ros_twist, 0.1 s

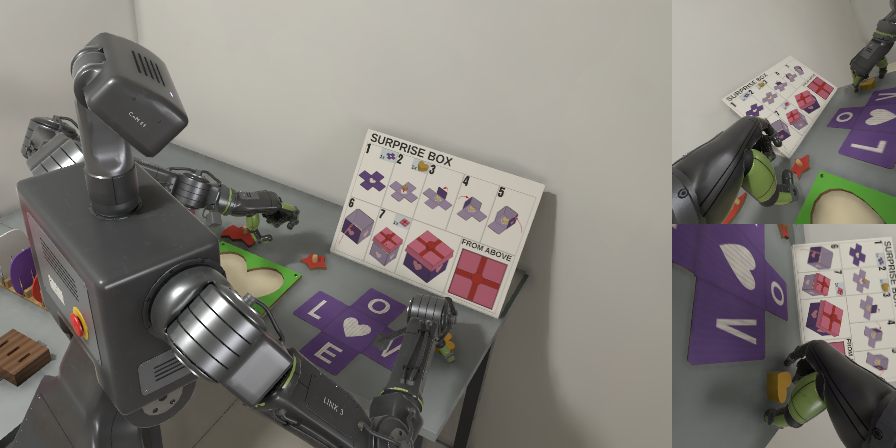R 593 -151 17, 43 -25 -86, 48 88 -2, 48, tips 15 3 124, 15 90 125, 7 43 74, -10 40 66, -21 39 60. L 465 229 110, 39 -25 -89, -83 31 -46, 22, tips 16 -21 106, 17 -73 107, 6 -43 75, -10 -40 66, -21 -39 59. Base. Camera -274 -783 1040, 54 61 -58, 77 -63 5

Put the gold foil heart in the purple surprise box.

right_twist: {linear: {x: 0.014, y: -0.007, z: -0.003}, angular: {x: -0.01, y: 0.01, z: -0.35}}
right_gripper: {position: 0.035}
right_thumb: {thumb_x: -0.002, thumb_y: 0.121, thumb_z: 0.003}
right_index: {index_x: 0.000, index_y: -0.132, index_z: 0.000}
right_middle: {middle_x: 0.000, middle_y: 0.000, middle_z: 0.000}
right_ring: {ring_x: 0.000, ring_y: 0.000, ring_z: 0.000}
right_little: {little_x: 0.000, little_y: 0.000, little_z: 0.000}
left_twist: {linear: {x: 0.000, y: 0.000, z: 0.000}, angular: {x: 0.00, y: 0.00, z: 0.00}}
left_gripper: {position: 0.022}
left_thumb: {thumb_x: 0.000, thumb_y: 0.000, thumb_z: 0.000}
left_index: {index_x: 0.000, index_y: 0.000, index_z: 0.000}
left_middle: {middle_x: 0.000, middle_y: 0.000, middle_z: 0.000}
left_ring: {ring_x: 0.000, ring_y: 0.000, ring_z: 0.000}
left_little: {little_x: 0.000, little_y: 0.000, little_z: 0.000}
cmd_vel: {linear: {x: 0.000, y: 0.000}, angular: {z: 0.00}}
